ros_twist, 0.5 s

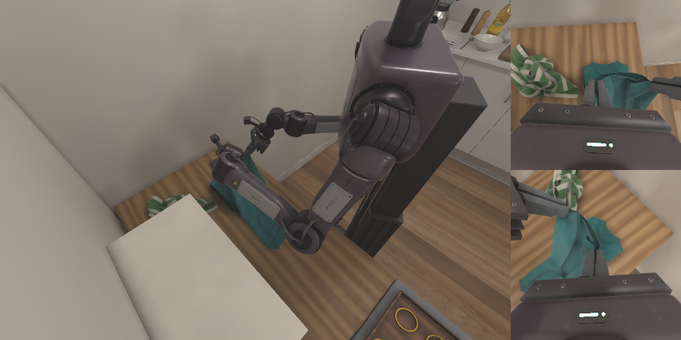R 465 -20 1004, 53 22 -82, 38 -92 0, 3. L 535 79 1005, 43 -39 -82, -66 -75 1, 5. Base. Camera 193 654 1725, 22 -62 -75, -95 -30 -3

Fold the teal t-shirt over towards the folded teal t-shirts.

right_twist: {linear: {x: 0.045, y: -0.026, z: -0.085}, angular: {x: 0.00, y: 0.00, z: 0.00}}
right_gripper: {position: 0.000}
left_twist: {linear: {x: 0.046, y: -0.029, z: -0.084}, angular: {x: 0.00, y: 0.00, z: 0.00}}
left_gripper: {position: 0.007}
cmd_vel: {linear: {x: 0.000, y: 0.000}, angular: {z: 0.000}}
